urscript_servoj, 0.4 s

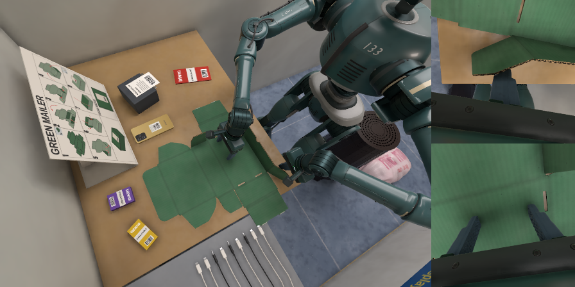R joints 81 -5 -101 59 -99 73 -121, 519 79 16, 13 2 -99, 14 -99 0, 76. L joints 86 73 -109 128 -97 57 -117, 339 225 41, 6 -30 -95, 14 -94 30, 0. Torso joints 427. Base. Camera 708 345 766, -20 -36 -91, -94 33 7
servoj([1.4173, -0.0923, -1.7693, 1.0264, -1.7241, 1.2663, -2.1083]) # right
rq_move(79) # right
servoj([1.5075, 1.2668, -1.8979, 2.2356, -1.6998, 0.9995, -2.0417]) # left
rq_move(255) # left
set_torso([0.427])
set_base([0.000, 0.000, 0.0000])

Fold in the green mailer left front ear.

servoj([1.3958, -0.1004, -1.7795, 1.0034, -1.7305, 1.2471, -2.1193]) # right
servoj([1.5082, 1.2759, -1.8931, 2.2089, -1.6732, 1.0020, -2.0852]) # left
set_base([0.000, 0.000, 0.0003])
